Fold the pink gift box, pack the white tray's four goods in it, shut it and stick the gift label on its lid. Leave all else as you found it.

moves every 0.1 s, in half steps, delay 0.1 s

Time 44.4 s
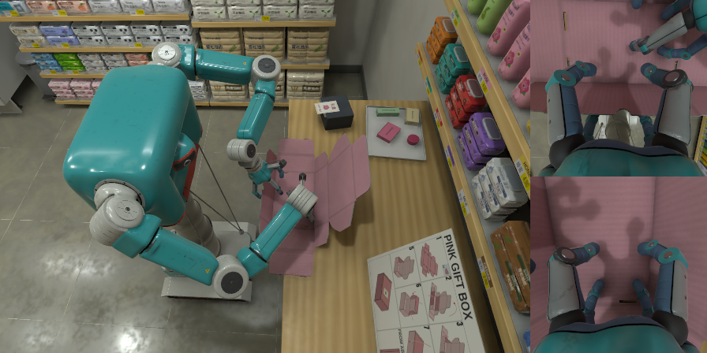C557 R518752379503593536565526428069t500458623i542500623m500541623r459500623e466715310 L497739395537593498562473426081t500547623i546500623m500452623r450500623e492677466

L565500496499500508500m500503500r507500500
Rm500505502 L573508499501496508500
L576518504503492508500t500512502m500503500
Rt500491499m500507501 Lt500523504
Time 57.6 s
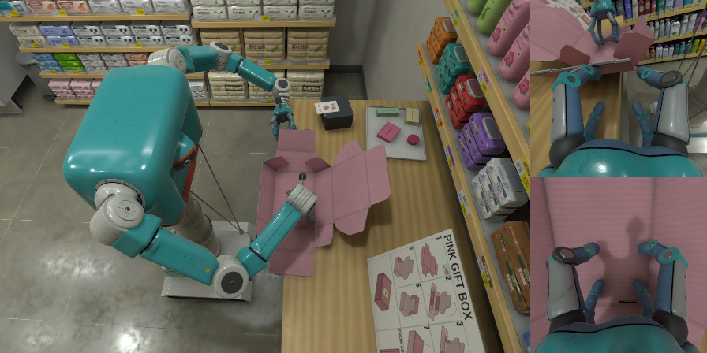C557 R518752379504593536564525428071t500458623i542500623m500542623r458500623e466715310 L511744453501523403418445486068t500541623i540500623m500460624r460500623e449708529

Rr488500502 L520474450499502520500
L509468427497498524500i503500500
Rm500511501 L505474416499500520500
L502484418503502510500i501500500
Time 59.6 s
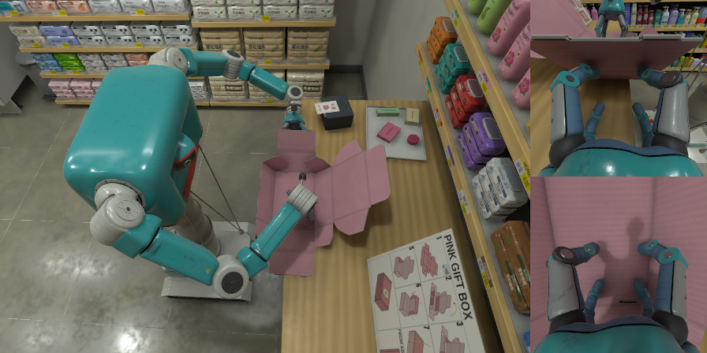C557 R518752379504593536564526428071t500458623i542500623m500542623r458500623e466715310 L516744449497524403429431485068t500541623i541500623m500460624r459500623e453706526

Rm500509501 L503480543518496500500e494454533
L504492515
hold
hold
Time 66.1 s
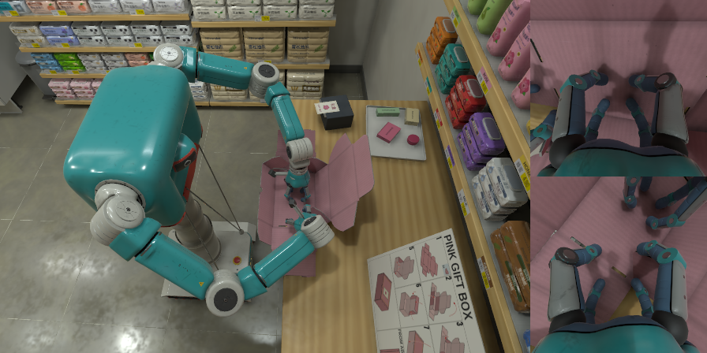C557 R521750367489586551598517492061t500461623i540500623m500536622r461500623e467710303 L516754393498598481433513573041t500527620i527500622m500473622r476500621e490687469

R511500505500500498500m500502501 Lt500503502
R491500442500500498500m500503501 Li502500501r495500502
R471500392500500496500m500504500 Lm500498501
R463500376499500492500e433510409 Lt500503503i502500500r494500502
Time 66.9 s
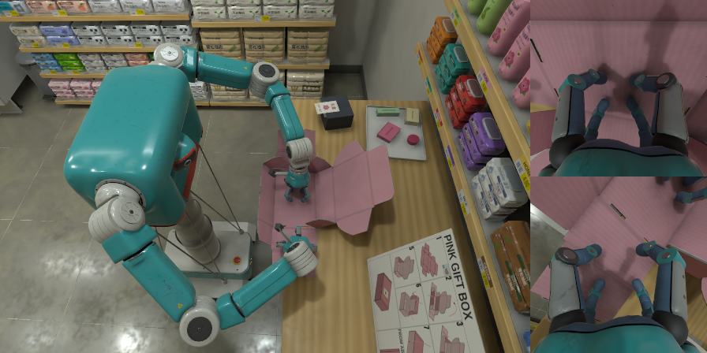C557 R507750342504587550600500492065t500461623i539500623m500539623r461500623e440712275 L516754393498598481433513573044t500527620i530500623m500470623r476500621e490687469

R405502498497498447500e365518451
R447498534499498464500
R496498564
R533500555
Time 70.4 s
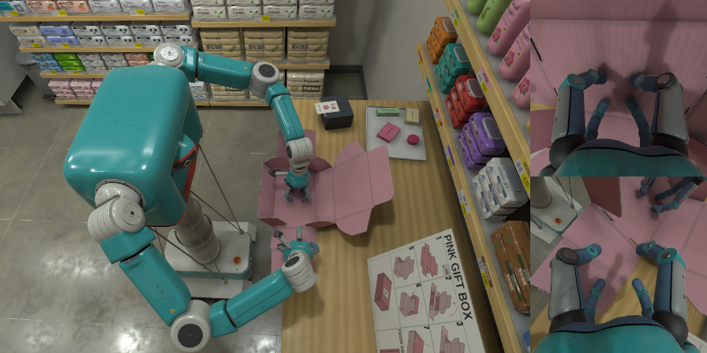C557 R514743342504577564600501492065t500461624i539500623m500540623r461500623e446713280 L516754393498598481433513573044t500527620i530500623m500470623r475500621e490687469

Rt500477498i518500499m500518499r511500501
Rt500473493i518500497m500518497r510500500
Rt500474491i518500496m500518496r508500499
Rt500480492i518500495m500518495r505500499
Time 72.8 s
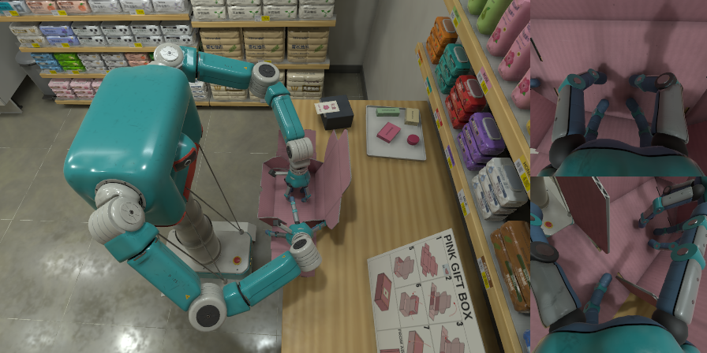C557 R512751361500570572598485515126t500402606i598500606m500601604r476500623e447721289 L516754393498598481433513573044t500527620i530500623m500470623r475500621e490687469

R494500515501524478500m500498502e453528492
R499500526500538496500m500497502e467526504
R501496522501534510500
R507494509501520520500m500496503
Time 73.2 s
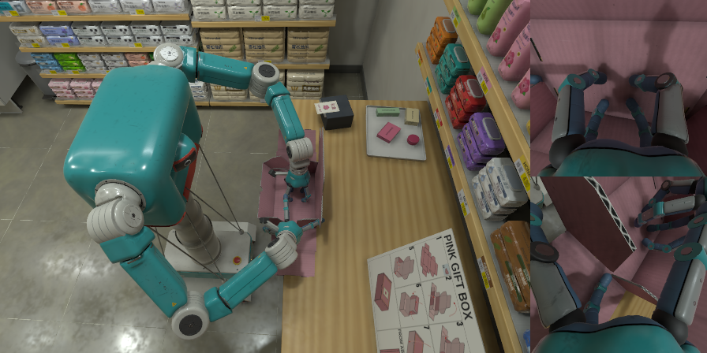C557 R511750365524568569596472494126t500402606i599500605m500599606r476500623e440726289 L516754393498598481433513573044t500527620i530500623m500470623r475500621e490687469

R514492500504504533500m500496503
R520488499505494543500m500501500
R516488498504492535500t500499500m500503498
R508492499502496516500t500499499m500505496
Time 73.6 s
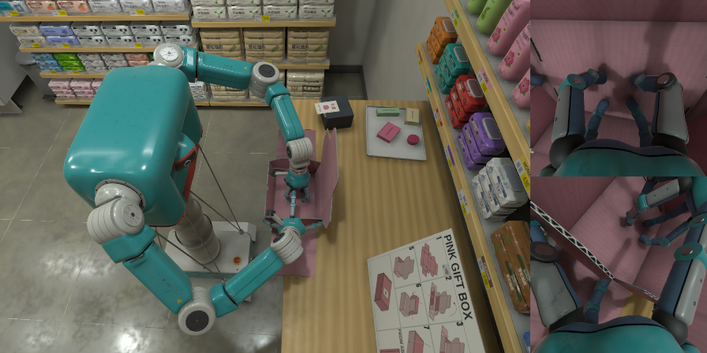C557 R513749365508571570600497491126t500402605i600500605m500597608r476500623e448722292 L516754393498598481433513573044t500527620i530500623m500470623r475500621e490687469

Rm500501499
Rt500501501
Rt500501500
Rt500503503r489500500
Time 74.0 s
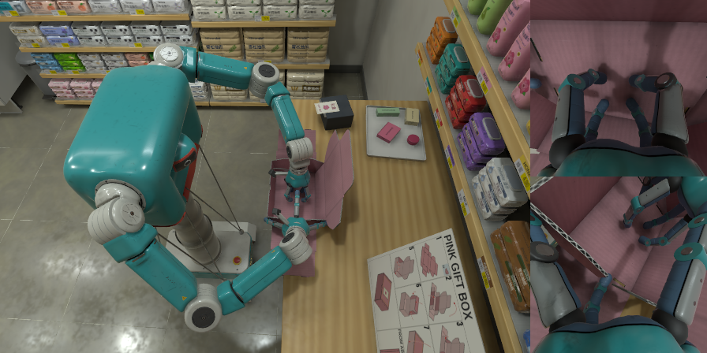C557 R513748365505571570600500492126t500402605i600500605m500600605r476500623e449721292 L516754393498598481433513573044t500527620i530500623m500470623r475500621e490687469

Rt500516513m500494506r484500502
Rt500519515r484500502
Rt500517512m500494506r484500501
R504502502t501509506m502494505r486500499
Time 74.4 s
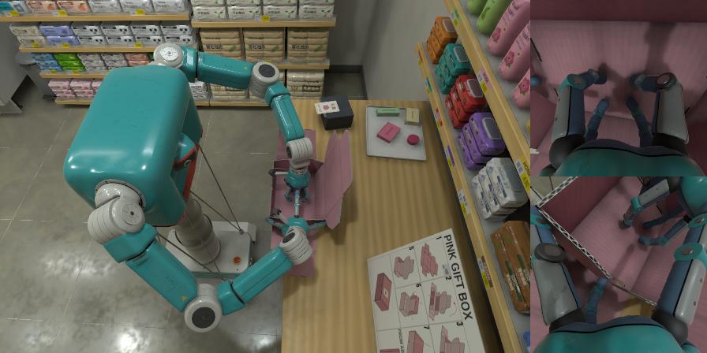C557 R513748365505571570600501493126t500413615i600500605m500597608r462500625e449721292 L516754393498598481433513573044t500527620i530500623m500470623r475500621e490687469

Rt501504503m503493506r487500499
Rt501503502m503494505r487500498
Rt501504502m503496503r485500498
hold
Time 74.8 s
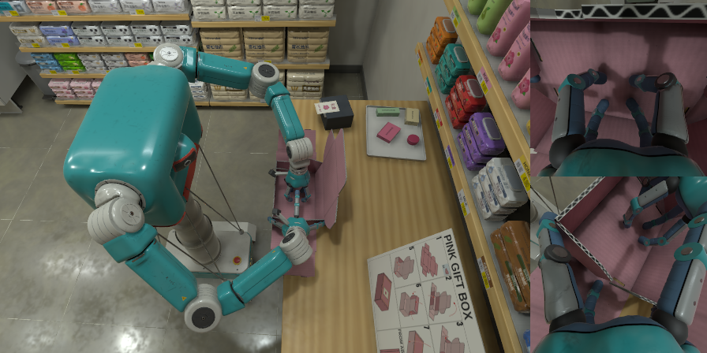C557 R513748365505571570600500493126t500414616i600500605m500595610r454500624e449721292 L516754393498598481433513573044t500527620i530500623m500470623r475500621e490687469

hold
R504506502500500502500r485500498
Rr482500498 L498522498
L500504496t500506503i503500500m500498500r492500502
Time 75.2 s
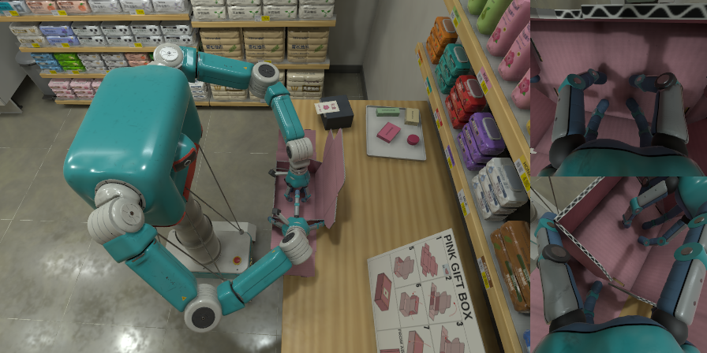C557 R513748365505571571600501493126t500414615i600500605m500594610r453500623e449721292 L516754393498598481433513573044t500527620i530500623m500470623r475500621e490687469

Rr482500498 L501480494496498500500t500510503i507500500m500493500r488500502
L501450494t500512502i510500501m500490500r486500502
L502424500498496500500t500509501
L503406506498494500500t500505500i505500500
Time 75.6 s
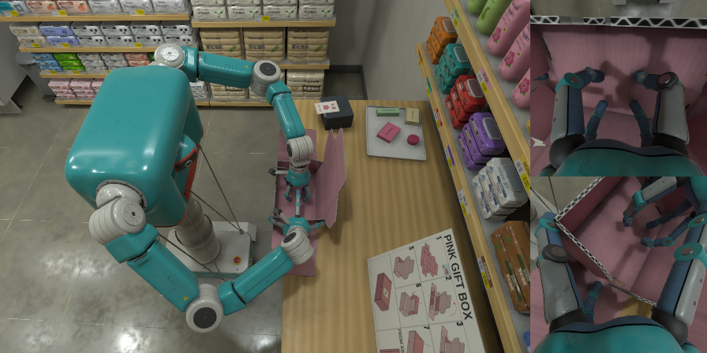C557 R514748365505571571600500493126t500414616i600500605m500594610r453500623e450721292 L516747392498598480432513572061t500537623i537500623m500463623r463500623e492682471

L504394517498492502500
L504386533496488503500
L504388549493482505500
L503408573487474508500
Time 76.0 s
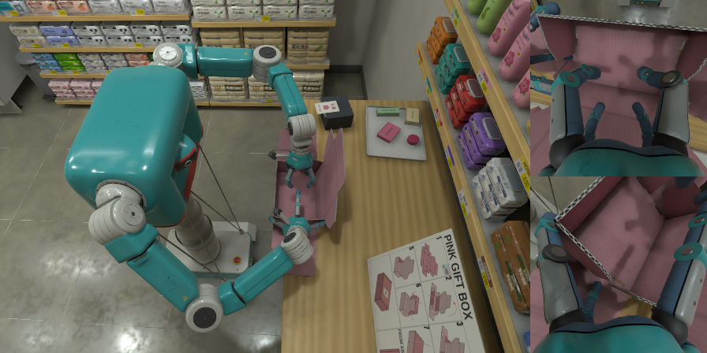C557 R514748365505571571600500493126t500414616i600500605m500594610r453500623e450721292 L517724397499597477426514566067t500541623i540500623m500460623r460500623e493670480

L498430593482464514500
L496448614477456519500
L494460626473450523500
L495478620473448525500
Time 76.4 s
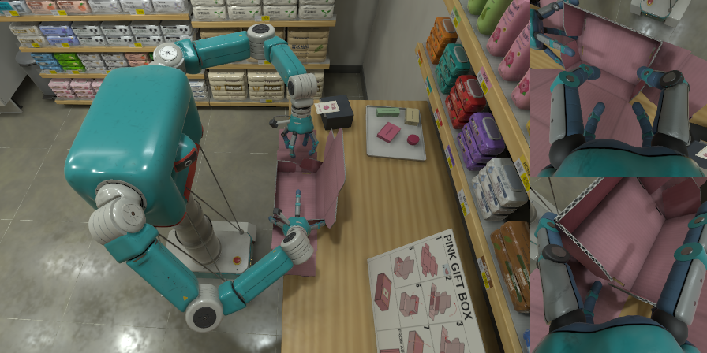C557 R514748365505571571600500493126t500414616i600500605m500594610r453500623e450721292 L517710419497593462409513539067t500541623i540500623m500460623r460500623e484669507

L496494608474452527500
L497510602474452531500
L497524600471450535500
L498534593471452535500e425516565
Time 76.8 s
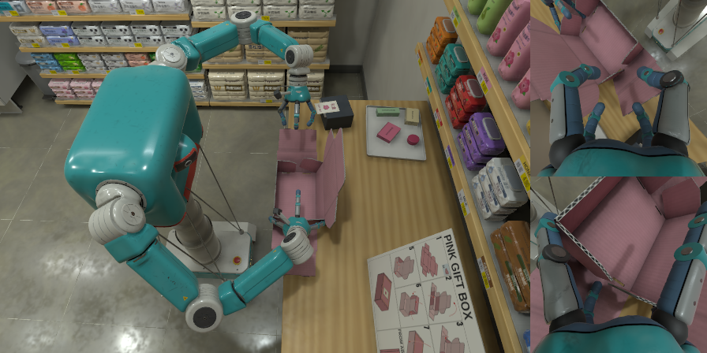C557 R514748365505571571600500493126t500414616i600500605m500594610r453500623e450721292 L517709443496582442400495500067t500541623i540500623m500460623r460500623e467673528

L498542580471454535500
L498552560473458535500
L499562540475462535500
L501588522478466533500
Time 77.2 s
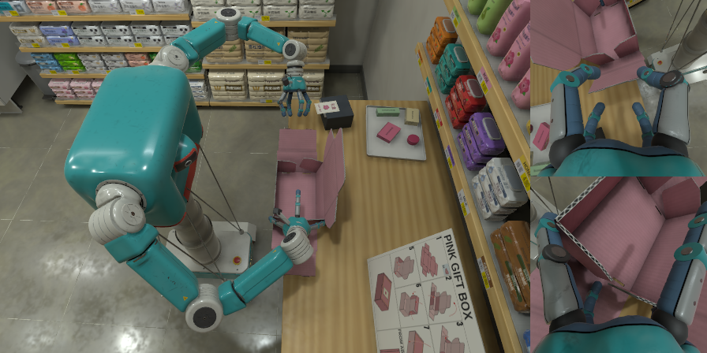C557 R514748365505571571600500493126t500414616i600500605m500594610r453500623e450721292 L516720458498567425411465471067t500541623i540500623m500460623r460500623e455679536

L501614510482472532500
L500612502487482525500
L500590498490490515500
L499558496493494507500
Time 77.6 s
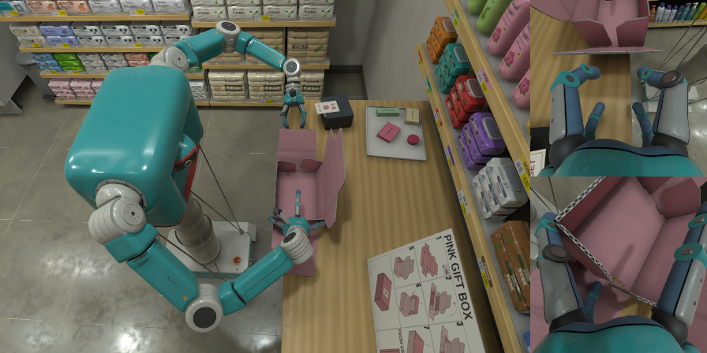C557 R514748365505571571600500493126t500414616i600500605m500594610r453500623e450721292 L517742460499556417427443462067t500541623i540500623m500460623r460500623e453693533

L498528498498496504500
L500510498
hold
hold
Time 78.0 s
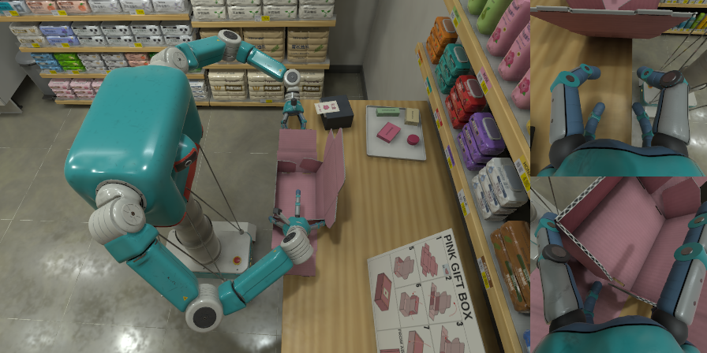C557 R514748365505571571600500493126t500414616i600500605m500594610r453500623e450721292 L516749459500554416430440461068t500541623i540500623m500460623r460500623e453696532

hold
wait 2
L498496502
hold
L498496500
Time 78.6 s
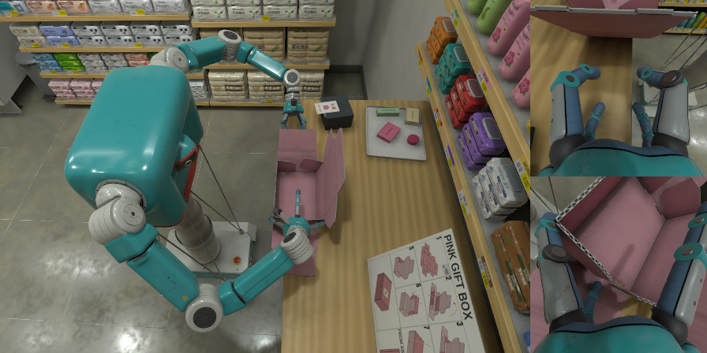C557 R514748365505571571600500493126t500414616i600500605m500594610r453500623e450721292 L516748460500555416429441461068t500541623i540500623m500460623r460500623e453696532

hold
hold
L503498474480502499500
L507496446460504501500
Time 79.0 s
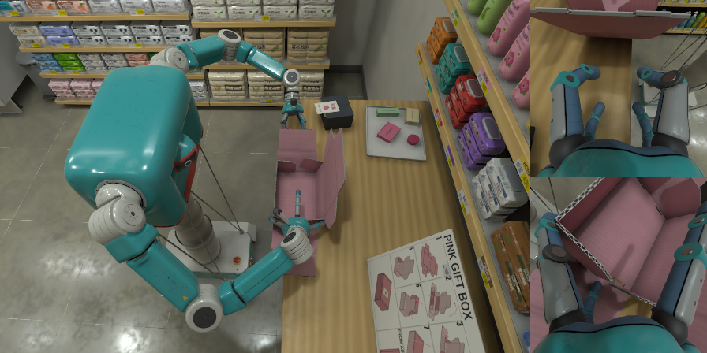C557 R514748365505571571600500493126t500414616i600500605m500594610r453500623e450721292 L517748457500549413429439465068t500541623i540500623m500460623r460500623e453698531

L504496436453506502500
L500494436456506500500e508560451
L496490437468502500500
L496486437482500500500
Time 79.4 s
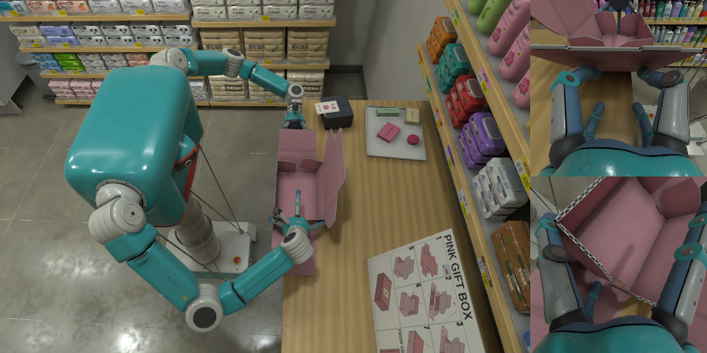C557 R514748365505571571600500493126t500414616i600500605m500594610r453500623e449721292 L517746443496520402429431488067t500541623i540500623m500460623r460500623e455711521

L496482435
L496478437
L496466439508504499500
L495458443512506500500
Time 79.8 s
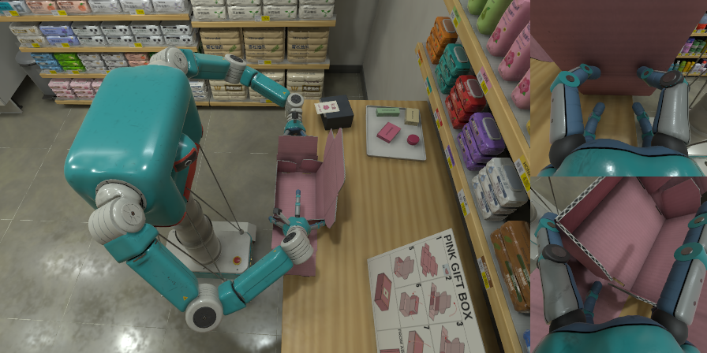C557 R514748365505571570600500493126t500414616i600500605m500594610r453500623e450721292 L516741429495519402429431490067t500540623i540500623m500460623r460500623e458712518

L497464459512504500500
L499478480508502499500
L499488492
hold
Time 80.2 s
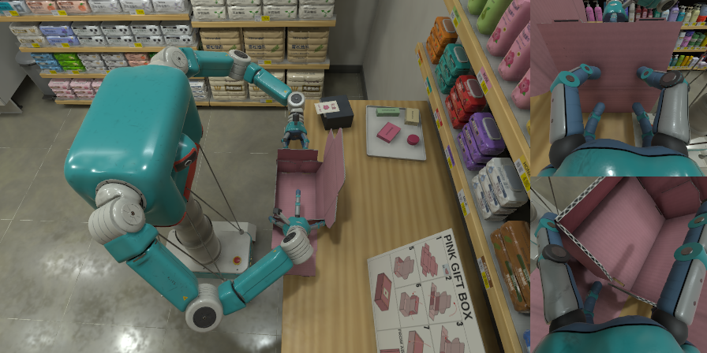C557 R514748365505571571600500493126t500414616i600500605m500594610r453500623e449721292 L515736423493525404428432487067t500540623i540500623m500460623r460500623e462708518

hold
Li501500501
hold
Lt500501501
Rt500497499m500490508r488500500 Li502500500
Rm500488509r485500499
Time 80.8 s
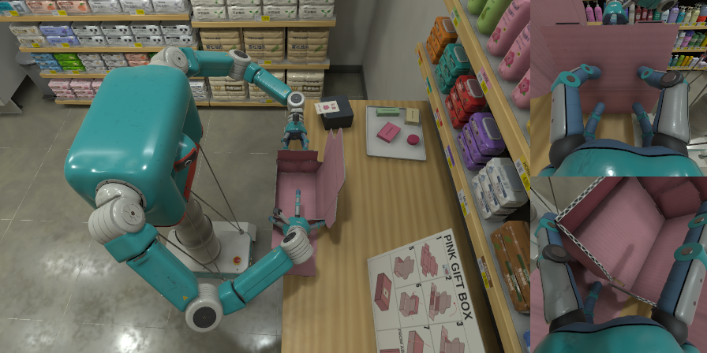C557 R514748365505571571600500493126t500414616i600500605m500594610r453500623e449721292 L515736423493525403428432487068t500541623i540500623m500460623r460500623e462708518

Rm500489508r482500498 Lt500500499
Rt500502501m500492505 Li501500500
Rt500504502m500495503 L500498500502500500500t500499499i499500500
Rm501497502
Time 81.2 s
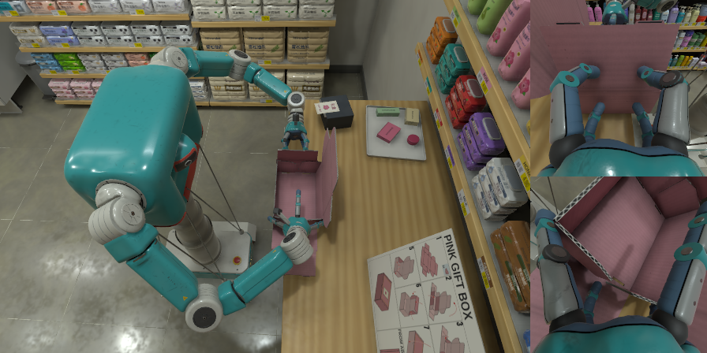C557 R514747365505571571600500492126t500411614i600500605m500589614r452500623e449721292 L515736423493525404428432487068t500541623i541500623m500460623r460500623e462708518

Rm501498502
hold
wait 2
Rt500494495m500492505r488500500
Rm500490506r486500499
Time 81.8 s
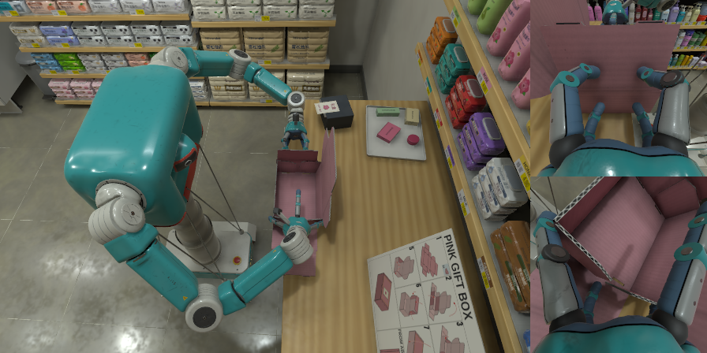C557 R514747365505571570600500492126t500412614i600500605m500590614r452500623e449721292 L515736423493526404428432487067t500540623i541500623m500460623r460500623e462708518

Rr483500498
Rt500500499m500494504r482500498
Rt500502502m500496503
Rt500502501m500497502 Li499500500
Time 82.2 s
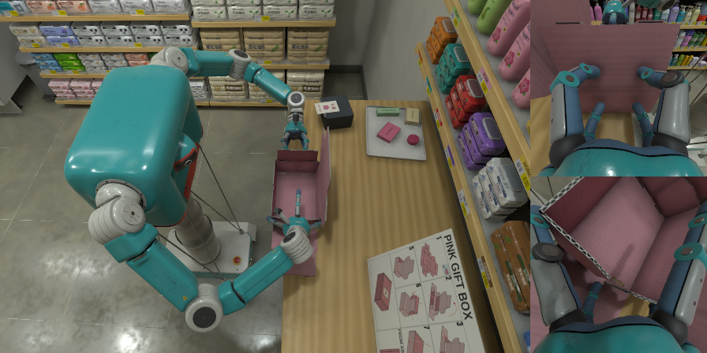C557 R514747365505571571600500492126t500407610i600500605m500587616r452500623e449721292 L515736423493526404428432487067t500540623i541500623m500460623r460500623e462708518

Rt500501501m500497502
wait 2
Rt500499500m500489506r488500500
Rt500498499m500488507r485500499
Rt500498498r482500498
Rm500492505
Rt500499499m500493504
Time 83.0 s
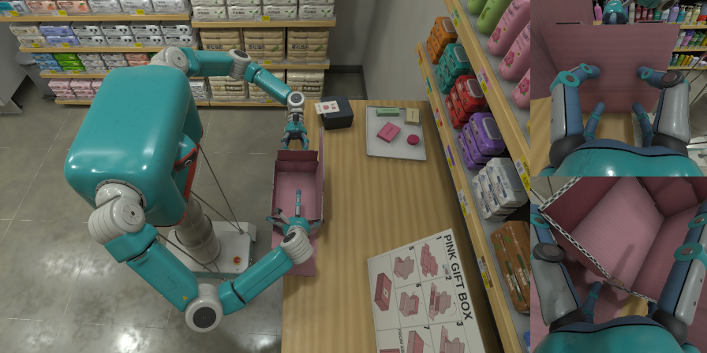C557 R514747365506571571600500492126t500405608i600500605m500582619r452500623e449721292 L515736423493526404428432487067t500540623i541500623m500460623r460500623e462708518

Rm500493503
hold
Li498500500
hold
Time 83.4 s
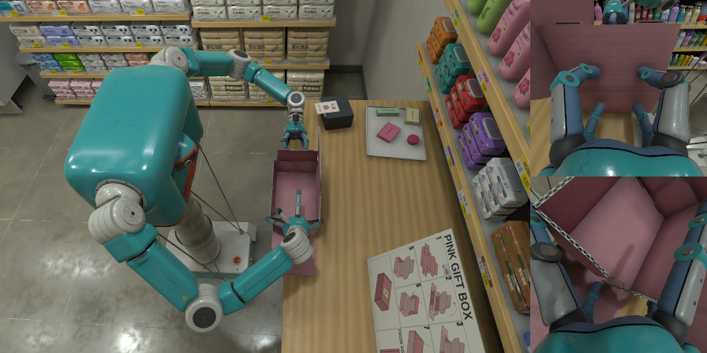C557 R514747365506571571600500492126t500404607i600500605m500581619r452500623e449721292 L515736423493526404428432487067t500540623i541500623m500460623r460500623e462708518

hold
Rt500510508r488500500
Rt500511509r485500499
Rt500509507r482500497
Rt500504503m500493503r482500497
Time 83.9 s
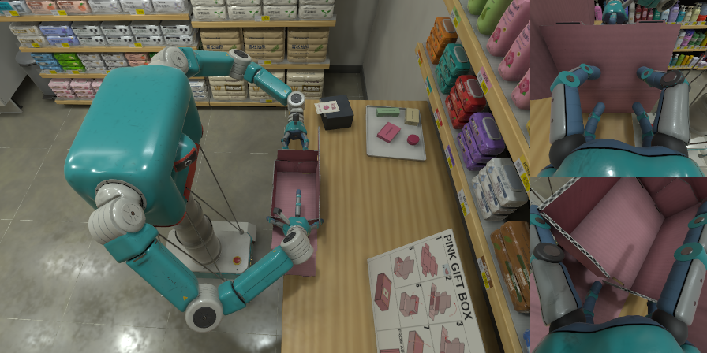C557 R514747365505571571600501492126t500409612i600500605m500580619r452500624e450721292 L515736423493526404428432487067t500540623i540500623m500460623r460500623e462708518

Rt501502501m500491504 Li499500501
Rt501501501r482500497
Li500500501
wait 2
L499498490522500499500
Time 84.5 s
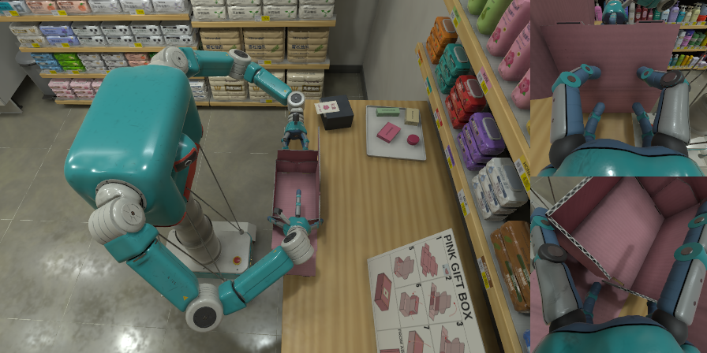C557 R514747365505571571600501492126t500409612i600500605m500579619r451500622e450721292 L515736423493526404428432487067t500540623i540500624m500460623r460500623e462708518

L498498482543500497500i500500499e545422508
R496508500 L501496480551500496500e554406501
L500498482553500499500i501500500e556408485
L500500482551500498500i502500501e556412471
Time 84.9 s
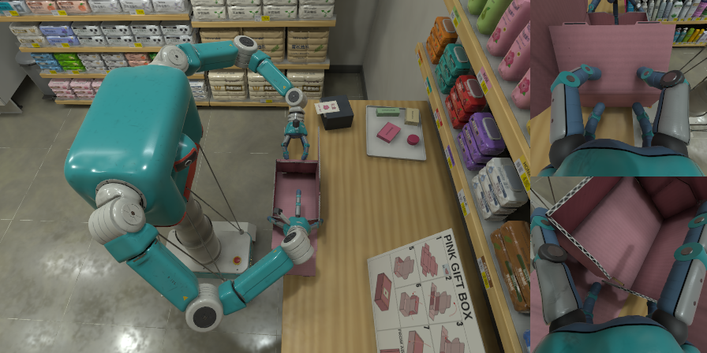C557 R514747365505571571600501492126t500409612i600500605m500579620r450500622e450721292 L515737420494558419427442464067t500540623i539500622m500460623r460500623e472689518

L502502484551502496500
L504506484553502497500i504500501
L506506485551500498500
L505504491532498500500
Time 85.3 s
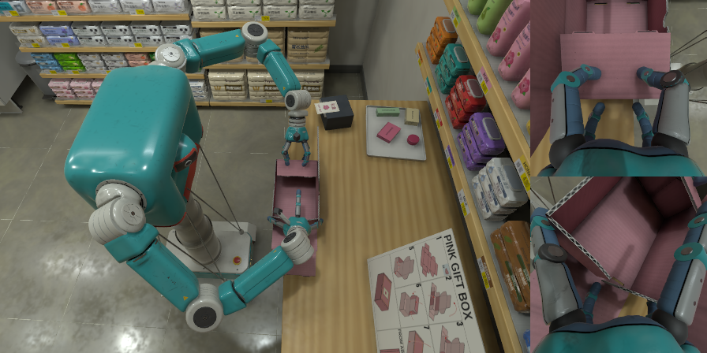C557 R514747365505571571600501492126t500409612i600500605m500579620r450500622e450721292 L516738418496584446425461446067t500540623i540500623m500460623r460500623e483673507

Li503500501
hold
Rr493500501
L500500500502502500500i499500500
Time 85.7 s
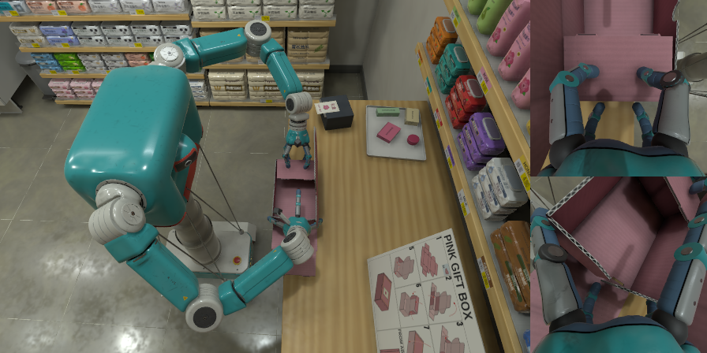C557 R514747365505571571600501492126t500409612i600500605m500577621r450500622e450721292 L517739418496587450425464444067t500540623i543500623m500460623r460500623e484672506

Rr492500501 L500502496512502501500
Rr489500500 L503504494522500503500
Rr486500499 L503504492526500501500
Rr483500498 L503506494527500497500i499500500
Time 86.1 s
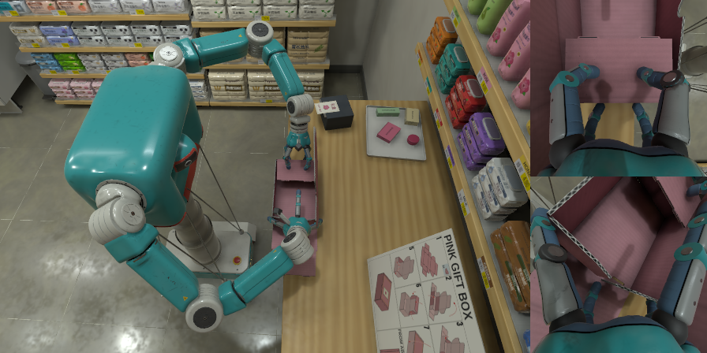C557 R514747365505571570600501492126t500409612i600500605m500577621r451500623e450721292 L517740417496592462425472440067t500540623i542500623m500460623r460500623e487669499

L503508494525500495500
L503510494523500491500i499500500
L503510494522498489500
L502508496520498488500t500500501
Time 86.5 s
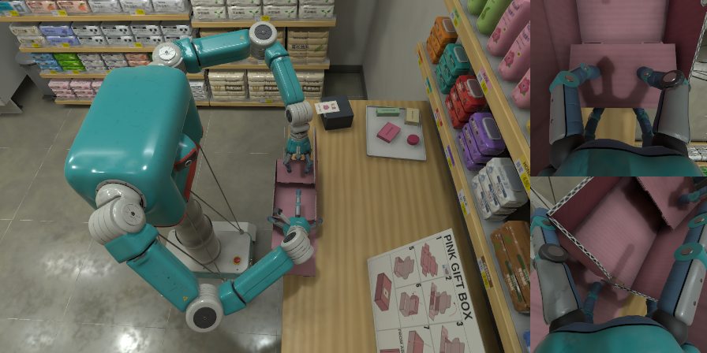C557 R514747365505571570600501492126t500409613i600500605m500577621r451500623e450721292 L518742416502598479424488436068t500541623i541500623m500460623r460500623e490665491

L502510496520498488500
L502512496520498486500
L504510497518498484500
L504508497514498482500
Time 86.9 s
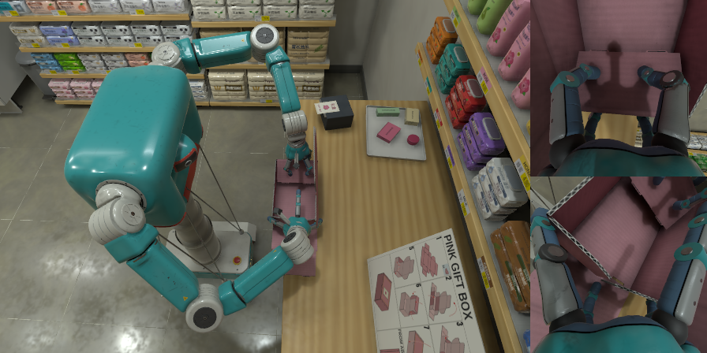C557 R514747365505571570600501492126t500409613i600500605m500577621r451500623e450721292 L519744416512599493425505434069t500542624i541500623m500460623r460500623e492663484

L504510497510498483500t500498500
L502506496505500491500
hold
Lt500498500
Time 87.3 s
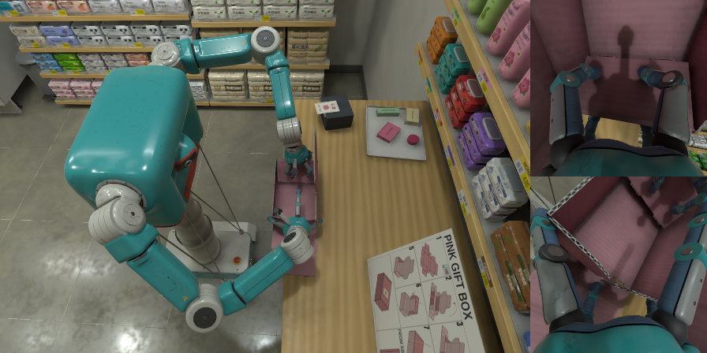C557 R514747365505571570600501492126t500409613i600500605m500577621r450500623e450721292 L520745415520598498426514434068t500542624i541500623m500460623r460500623e493662481

Lt500497499
L500500502500500498500t500495499i496500500m500504500r504500500
L501502504501500492500t500494500i495500500m500505500r505500500
L505504505500500486500t500495500i495500500r505500500
L507506505500500482500t500495500i495500500m500505500r505500500e500494500
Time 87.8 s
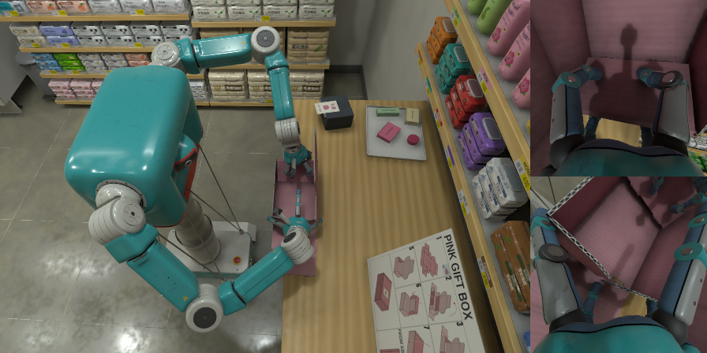C557 R514747365505571570600501492126t500409613i600500605m500577621r451500623e450721292 L521746416525597498427518434062t500539623i537500623m500464623r463500623e492662481

L507506507500500482500t500495500i495500500m500505500r505500500
L507504505500500484500t500495500i495500500m500505500r505500500
L507506505498500484500t500495500i495500500m500505500r506500500
L505506505498500486500t500499500i495500500m500505500r506500500
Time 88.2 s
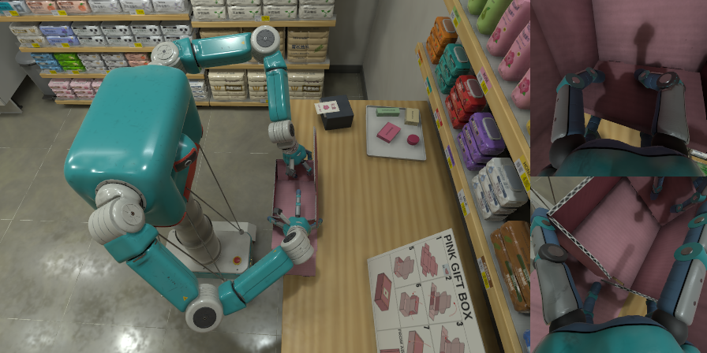C557 R514747365505571570600501492126t500409613i600500605m500577621r451500623e450721292 L523747417538593497430527434053t500536624i532500623m500469623r469500623e492662481

L505504505500500486500i495500500m500505500r506500500
L505504505500500486500i495500500m500505500r506500500
L503504504500500488500i495500500m500505500r506500500
L503502504499500490500i495500500m500505500r506500500
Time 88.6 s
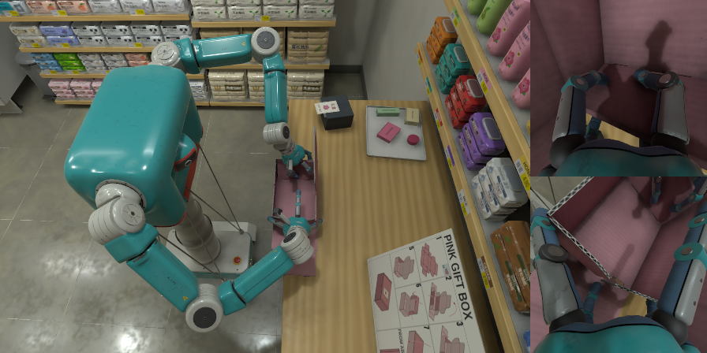C557 R514747365505571570600501492126t500409613i600500605m500577621r450500623e450721292 L524748417547588496433533434049t500536624i526500623m500474623r476500623e492663482

L506502503499500490500i498500500m500505500r506500500
L506502503499500490500i501500500m500505500r501500500
L504502502499500492500i501500500m500505500
L504502502501498492500m500505500
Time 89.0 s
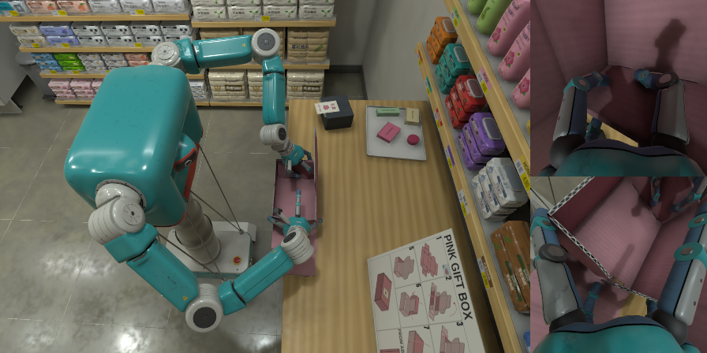C557 R514747365505571570600501492126t500409613i600500605m500577621r450500623e450721292 L525749418553585495435537434044t500536624i526500623m500479623r478500624e492665482

L504504502501498492500t500493498i491500497m500507497r510500496
L504504502501500494500t500483494i477500489m500519489r523500488
L503502504500500496500t500474490i466500480m500530480r533500479
L503502504500500496500t500473489i464500477m500531478r533500477
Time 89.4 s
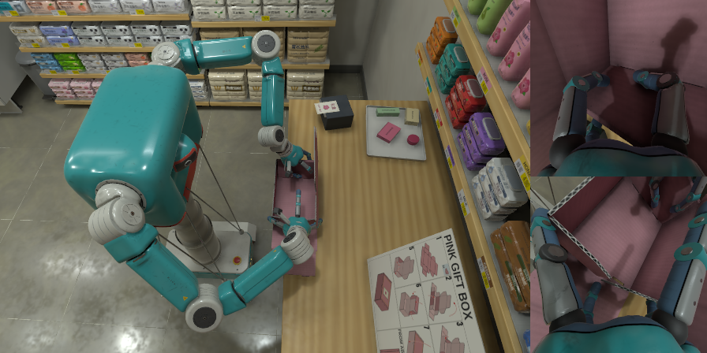C557 R514747365505571571600501492126t500409613i600500605m500577621r450500623e450721292 L526749418557582496437540433036t500532622i524500622m500483622r483500622e492666482

Lt500476490i464500477r531500478
L500502500500500498500t500481492
Lt500490496m501526480r527500480
Rr491500500 Lt500495497i475500483m500522483r523500482
